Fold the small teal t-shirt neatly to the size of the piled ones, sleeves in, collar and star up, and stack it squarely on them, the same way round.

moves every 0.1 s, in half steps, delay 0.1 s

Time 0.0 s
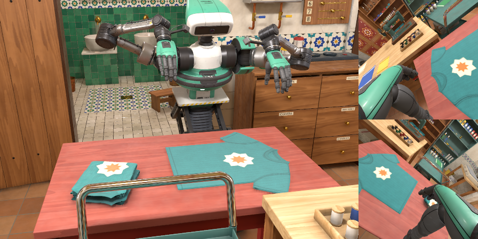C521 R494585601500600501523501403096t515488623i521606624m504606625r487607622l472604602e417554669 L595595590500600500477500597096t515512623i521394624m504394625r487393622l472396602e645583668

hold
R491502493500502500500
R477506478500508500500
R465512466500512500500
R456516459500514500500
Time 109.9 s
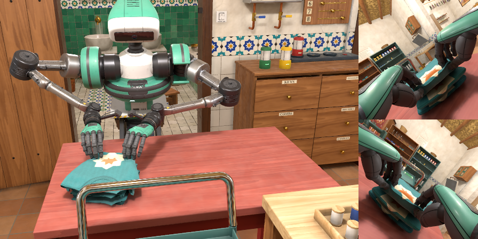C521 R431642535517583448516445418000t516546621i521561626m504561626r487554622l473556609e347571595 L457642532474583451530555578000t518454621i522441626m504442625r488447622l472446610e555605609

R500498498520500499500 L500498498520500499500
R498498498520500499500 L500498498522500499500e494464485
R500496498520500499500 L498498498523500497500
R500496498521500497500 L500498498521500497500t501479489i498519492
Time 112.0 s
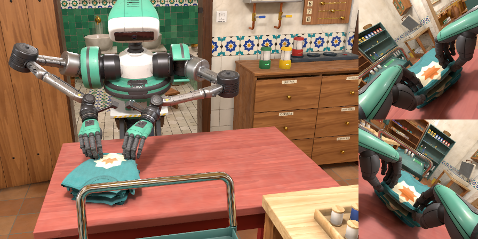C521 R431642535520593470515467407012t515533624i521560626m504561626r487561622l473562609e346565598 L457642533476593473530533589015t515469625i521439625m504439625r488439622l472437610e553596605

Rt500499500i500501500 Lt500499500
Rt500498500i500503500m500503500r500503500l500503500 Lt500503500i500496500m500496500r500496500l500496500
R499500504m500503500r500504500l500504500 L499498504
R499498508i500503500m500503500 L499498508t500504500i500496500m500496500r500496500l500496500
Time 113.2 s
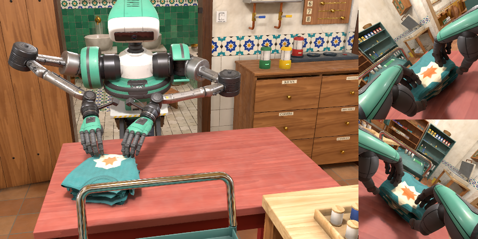C521 R431640538519594471515468406036t514521624i521573626m504573626r487573622l473575610e345563600 L457639536476594475530532590038t514479624i521427625m504426625r488426622l472424610e554595606

R497478504506502501500t501496500i500503500m500503500r500503500l500503500 L502476502504498499500
R494474501506504503500i500502500 L506472501506498499500t500504500i500496500m500497500r500496500l500496500e500474498
R492470501508504503500t500496500i500504500m500503500r500503500l500503500 L508470499507496497500
R490466500508504501500i500503500m500503500 L510468498507494497500t500503500i500497500m500497500r500497500l500497500
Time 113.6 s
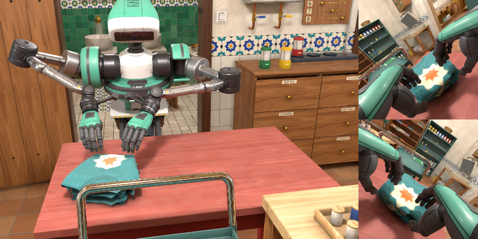C521 R430634539518595475513472405044t515517624i521576626m504576626r487577622l472579610e345559603 L458634537477595479530528591047t515484624i521422625m504423625r487422622l472420609e554589606

R486464498508506501500t500497500i500503500m500504500r500504500l500504500 L510464498509494495500
R484462498510506504500 L515462496509494495500
R483462495510508504500e503470521 L517460493509494495500
R481460493510508504500 L520460491509492495500
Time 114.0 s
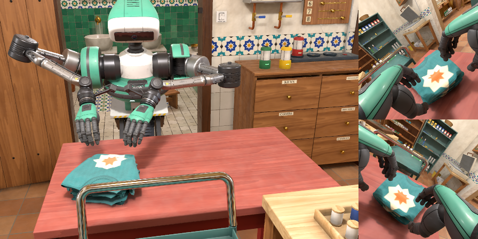C521 R427627539516597480510479403051t515514624i521579626m504580626r487581622l472583610e344554607 L461627536481597483526522594051t515486624i521420625m504420625r487420622l472418609e554585605

R477462492511508506500 L522462489511492494500e494468497
R473462490511508506500 L524462488509492493500
R472462487511508506500 L525462486509490491500
R470464485509510505500 L525464482509490491500
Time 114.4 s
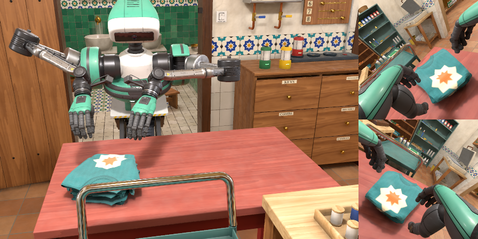C521 R422620537512598487504486401051t515514624i521579626m504581626r487581622l472583610e344550611 L466619534486598489521514597051t515486624i521420625m504420625r487420622l472418609e553579605

R470466483509510507500 L528464478509492491500
R470468483509508507500 L530468476509492491500
R470470483509508507500 L528470476507490491500
R468474483509508507500 L528474478505490493500
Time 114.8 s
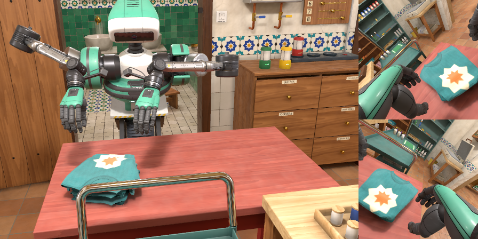C521 R415613534507600493498493400051t515514624i521579626m504581626r487581622l472583610e345548613 L472612529493600495516506599051t515486624i521420625m504420625r487420622l472418609e550575603

R470478483509508507500 L526478478505492493500
R473482482507508507500 L523482479505494493500
R476484484505506505500 L521484481505494493500
R479488489503504505500 L519488485505496495500
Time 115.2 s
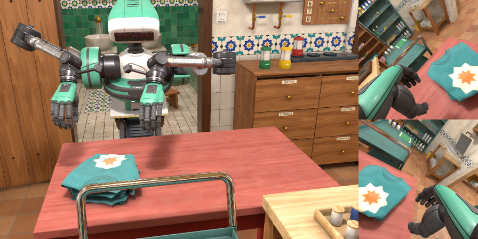C521 R409608531502600499493499400051t515514624i521579626m504581626r487581622l472583610e346546613 L477608525498600499510502599051t515486624i521420625m504420625r487420622l472418609e547572602

R489492494502502502500
hold
L500498502
hold
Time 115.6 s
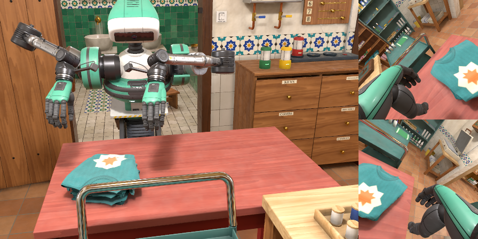C521 R407607529500600500491500400051t515514624i521579626m504581626r487581622l472583610e346546612 L479607523500600500509500600051t515486624i521420625m504420625r487420622l472418609e547572602

R502502498 L498500498
R505504493500496498500 L495504493500500502500
R510504485499494496500m500499500r500499500l500499500 L492508489499502504500
R513506480499492496500 L488510484499502506500e493502495
R516508478499492496500t500501500 L487512482499504506500t500499500i500501500m500501500l500501500
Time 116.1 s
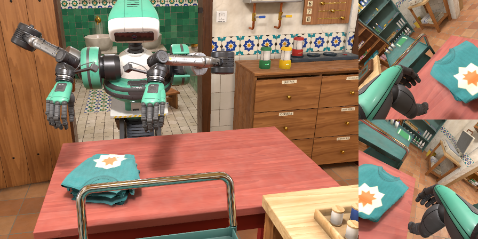C521 R408608527502600500494500400051t515514624i521579626m504580626r487580622l472582610e347546611 L478608522498600500510500600051t515486624i521420625m504420625r487420622l472418609e545573601

R516510476497492493500 L485512481499504506500
R516512476497490493500i500499500m500499500l500499500 L485516481499504508500r500501500
R518514474499490494500r500499500 L483516481499504508500
R518514473499490492500 L481518479499504508500t500498500l500501500
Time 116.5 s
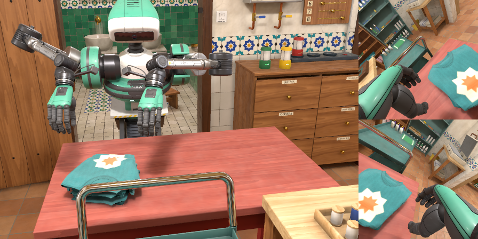C521 R412611522506600499501499400050t515515624i521579626m504579626r487580622l472581610e349548607 L474611518493600500513501599049t515485624i521421625m504421625r487420622l472418609e543575599

R521516471497490491500t500501500m500499500 L479518477499504508500t500500501
R519518471497490491500i500499500r500499500l500499500 L482520475499504508500t500499500r500501500
R521520471499490494500 L479522477499506508500t500495500i500503500m500502500
R521520469499490494500 L479524477499504508500t500499500i500500501m501500500l501501500
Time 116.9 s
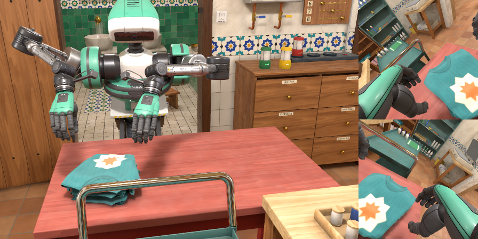C521 R416614517511599498507498400048t515515624i521579626m504578626r487579622l472581610e351549604 L471614513489599500515502599049t515485624i521421625m504421625r487421622l472419609e541577597

R523522469499490494500t500501500m500499500 L480524475499504506500i500501500m500501500
R521524471499492494500 L480526475499504506500
R519526471499494494500 L479526477499504506500
R519526471499494494500 L479526477499504506500
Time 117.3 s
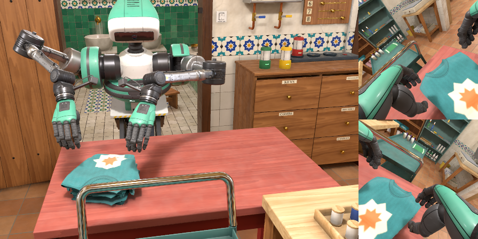C521 R421619510515599499515497401047t515516624i521578626m504577626r487579622l472580610e355553597 L465620507483599500519503598046t515483624i521423625m504422625r488421622l473420609e535582594

R521526471501494494500 L480526475499504504500
R521526471501494494500 L478528474499504504500
R521528471 L476528474499504504500
R519530471499496496500 L478528474
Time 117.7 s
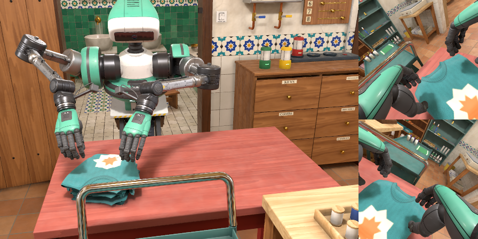C521 R425624504519598501518497402047t515516624i521578626m504577626r487579622l472580610e358556592 L461625503481598501521503598046t515483624i521423625m504422625r488421622l473420609e531585592

R518530474499496496500 L479528477500502502500
R516530476 L483528481500502502500
R513530484500498498500 L488528486500502502500e479508495
R510530489 L495526491
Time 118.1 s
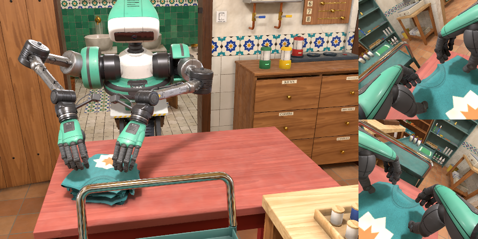C521 R429632498521598501521497402047t515516624i521578626m504577626r487579622l472580610e364562586 L457632498479598502523503597046t515483624i521423625m504422625r488421622l473420609e522589590

R505530495 L496524497
R500528498 L498526500500500500500
R498528502 L500526500
R500526502 L502526500
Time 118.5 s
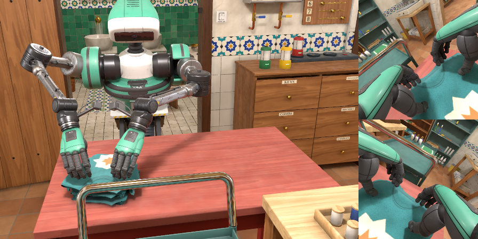C521 R430638497522598501521497402047t515516624i521578626m504577626r487579622l472580610e365564585 L456638497478598502524503597046t515483624i521423625m504422625r488421622l473420609e521591589

R500524500 L502524502
R500520500 L500518502
L500510500
hold
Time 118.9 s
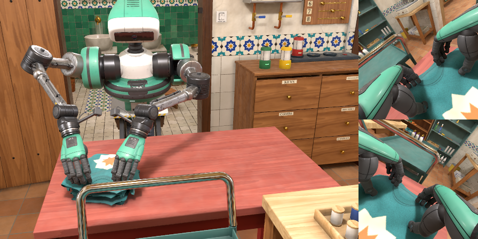C521 R429642497522598501521497402047t515516624i521578626m504577626r487579622l472580610e366565584 L456642497478598502524503597046t515483624i521423625m504422625r488422622l473420609e521593590

hold
hold
Rt500501500i500498500m500498500r500498499 Lt500499500i500501500m500501500r500502500l500502500
R500500500498500500500t500505499i500497499m500498499r500493499l500494500 L500500502498500500500t500494499i500502500r500506500l500506500
Rt501516498i499491499m500495499r500493500l500493500 Lt501483497i500508499m500504499
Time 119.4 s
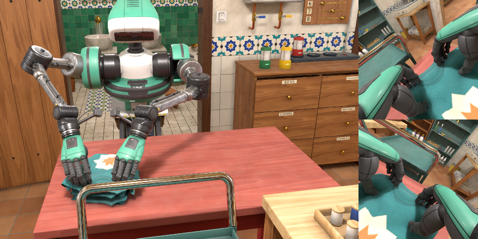C521 R429643497522598501521496402044t515518624i521576625m504576625r487576621l472579610e366565584 L456642497478598502524504597044t515482624i521424625m504423625r488424622l473423609e521593590

R500500500498500500500t502527493i499486497m500492498 Lt502472493i500514497m500507498r500505499
R500500500498500500500t502529491i499484497m500491498r500496500l500496500 L500500500498500502500t502472491i500516497m500509498r500504499l500503500
Rt501520493i500488497m500491498r500495500l500494500 Lt502480493i500512497m500509498r500505500l500505500
R500498502498500500500t500505499i500494499r500493500l500493500 L500498500498500500500t500494499i500507500m500507500r500506500l500507500
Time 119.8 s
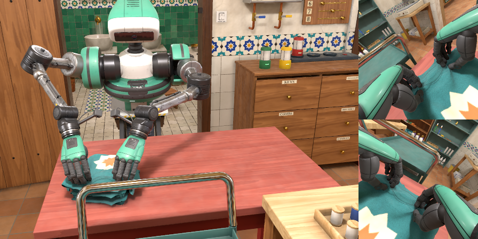C521 R429643497522598500521495402004t517545617i520561622m504568623r487570622l472572610e366565584 L456643497478598500524505597005t517455617i521439622m504431623r488429621l473427609e522593590

Rt499494504i500499501m500496501r500493500l500493500 L500498500498500500500t499503503i500502501r500507500l500506500
R500498502496500499500t499490505i500501502r500494500l500495500 L500498502496500499500t499506504i500501501m500502501r500506500l500505500
Rt499491504i500502501m500499501l500496500 Lt499506503m500502501r500505500l500504500
R502500500498500502500t499492503i501503501m500501501r500499500l501500500 Lt499507503i500498501m500501501r500502500l500502500
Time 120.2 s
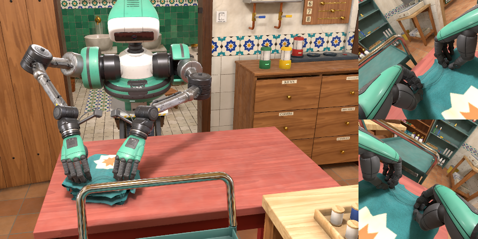C521 R429643497522597498521493403005t516541621i520559624m504563624r487562622l472564610e365564584 L456642497478598498524507597004t516457620i521440624m504436624r488436622l473435609e523594590

R502500500498500502500t499492503i501504501r500502500l501502500 L500500502498500500500t499510503i500497501m500500501r500499500l500499500
Rt499491503i500504502m500502501r500503500l500504500e496506499 Lt499511503i500496501m500499501r500497500l500497500
R500498502498500500500i500503501r500503500 L500500500498500500500
R498500502 Lt500505501
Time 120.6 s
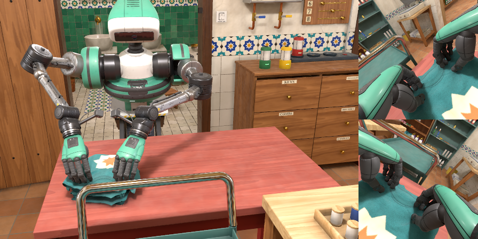C521 R430643497522598497521492403019t515531624i521564625m504564625r487564622l472567610e365565584 L456642497478598497524508597018t515468624i521436625m504436625r487435622l473433609e523594590

Lt500504501
Rt500498500
hold
Rt500498500 Lt499502501
Rt500498500 Lm500499500
Lt499502500
hold
Lm501500500
hold
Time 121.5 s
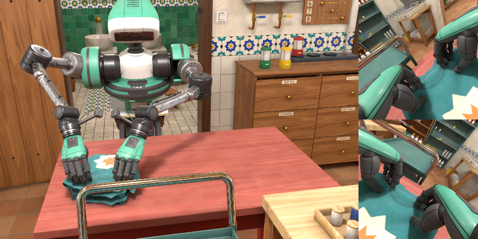C521 R430643497522598496522491403021t515528624i521565625m504564625r487565622l472567610e365565584 L456642497479598497524508597021t515471624i521436625m504435625r487435622l473433609e523594590

hold
hold
Lm499500500
hold
Rt500500501
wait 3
Rt500500499 Lm500501500
hold
hold
Rt500498500i500501500m500501500r500501500l500501500 Lt500503501i500498501m500499500r500499500l500499500
R500498500502500500500t500496500i500503500m500503500r500503500l500503500 L500500502502500500500t500505501i500497501m500497500r500497500l500497500
Rt500495500i500503500m500503500r500503500 Lt500505500i500497500m501496500l500497500
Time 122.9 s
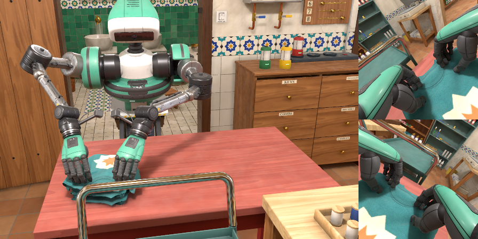C521 R430643497522598496522491403021t515529624i521565625m504565625r487565622l472567610e365565584 L456642497479598497524508597021t515472624i521435625m504435625r487435622l473433609e523594590

R500500502504500501500t500493500i500504500m500505500r500505500l500504500 L500498502504500501500t500508500i500496500m501494500r500496500l500495500
R500500502504500499500t500496500m500503500r500503500 L500498502504500501500t499505500i500499500m500498500r500499500l500499500
R500498502504500499500t500494500i500505500m500505500r500505500l500505500 L500498502504500501500t499509500i500495500m499495500r500495500l500495500
Ri500503500 L500498502504500501500t499506500i500497500m499498500r500497500l500497500
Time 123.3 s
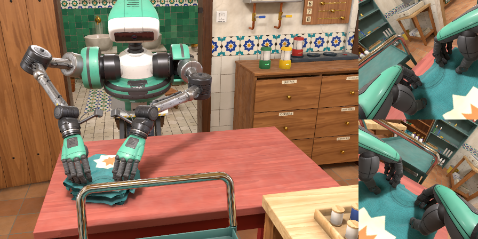C521 R430643497522598499521494403032t515523624i521570625m504570625r487570622l472572610e365565584 L456642497478598500524506597032t515477625i521431626m504430625r487431622l473429609e523593590

R500498502504500501500t500493500i500505500m500505500r500505500l500505499 Lt500510499i500494500m500495500r500494500l500494500
R500498502504500501500t500496500i500503500m500503500r500503500 L500498502504500501500t500506500i500497500m500498500r500497500l500498500
R500498500504500501500t500496500i500505500m500505500r500505500l500505500 Lt500509500i500494500m500494500r500494500l500494500
R500500500504500501500 L500500502504500501500t500506500l500496500
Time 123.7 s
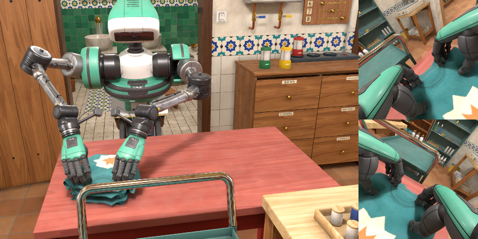C521 R430642498522598502522497402043t515517624i521575625m504575625r487576622l472577609e365566584 L456642498478597502524503597045t515486624i521426626m504426625r487425622l473423609e522593590

R500502502 L500502500
R502504502 L500504500t500502500m500499500
R500506500 L500506500t501500500
R500506500 L502506502t500495500i500502500m500501500r500504500l500504500
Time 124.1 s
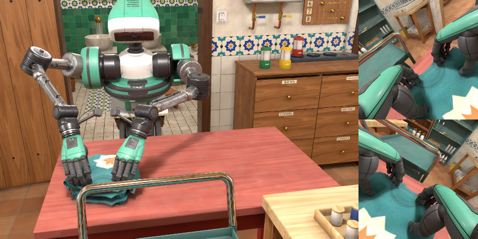C521 R430643498522598503522498402047t515516624i521578625m504578625r487579622l472581609e365566584 L456642498478597504524502597053t515490624i521422626m504422625r487421622l472420609e521594590

Rt500499501 Lt501489500i500505500m500502500r500506500l500506500
L500504500t501485499i500507499m500503499
Li500506499m500504499r500504500l500503500
Lt500493499m500504499r500505500l500504500
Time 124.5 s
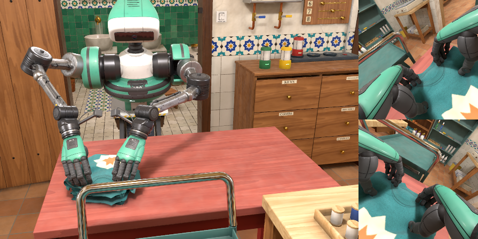C521 R430643498522598503522498402047t515516625i521578625m504578625r487579622l472581609e365566584 L456643498478597504524502597039t516479624i521428625m504424625r487427622l472425609e521594590

Lt499498500m500504500r500505500l500504500
Lt499501500l500504500
Lr500503500l500503500
Lt499501501
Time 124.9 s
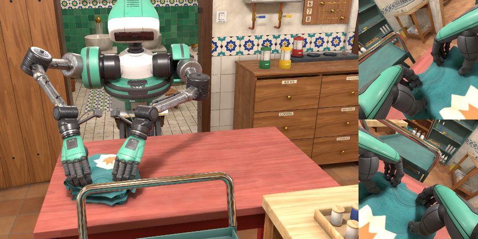C521 R429643498522598503522498402047t515516625i521578625m504578625r487579622l472581609e365567584 L456643498478597504524502597034t516477624i521430625m504427625r487432622l472431609e521594590

Lt499502501
Rm501501500 Li500500501r500502500l500501500
Rm501500500r500499500 Lm500501501
R500502500502500498500t500500499i500499500m500499500l501499500 L500502500502500498500r500501500l500499500
R500500500504500499500m500500501l501500500 L500500500504500499500t499501500i500499500r500498500l500497500
Rt500502500r500496500l500495500 Lt499504500i500496500m500497500r500492500l500492500
Rt500510499i500495499m500498499r500495500l500495500 L500502500502500500500t499501500i500498500m500500499r500495499l500495500
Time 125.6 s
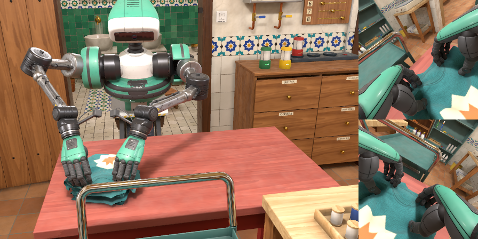C521 R429643498522597505521500402046t515517624i521577625m504578626r487578622l473580609e365567583 L456643498478598505524500597034t516478624i521429626m504428626r487432622l472429609e520594589

Rt501521496i500490498m500495498r500495500l500495500 Lt499502500i500498500m500499500r500496499l500496500
Rt502530492i499484497m500491498r500496500l500497500 L502500500t499500500i500501500r500500499l500501500
Rt502525492i499486498m500491499r500496500l500496500 L502500500498500500500m500501501l500501500
R500500500498500500500t501513496m500492499r500494500l500495500 Lm500501500l500501500
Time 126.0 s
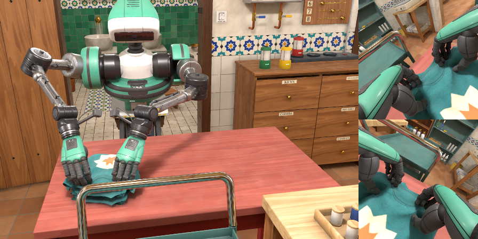C521 R429643498522597505522500402012t516541619i521564623m504572624r487572622l472574609e365567583 L456643498478597506524500597036t516478624i521427626m504427625r487427621l472425609e520594589

Rt500501501m500494500r500493500l500493500 Lt499499500i500501500r500504501l500504500
Rt499494504i500500501r500493500l500493500 Lt500490498i500506499m500503499r500506501l500505500
Rt499492504i501501501l500496500 L500500502498500500500t501479495i500512497m500505498
R500500500498502500500t499489504i501504502m500500501r500499499l500500499 Lt502471491i499516496m500508498l500503500
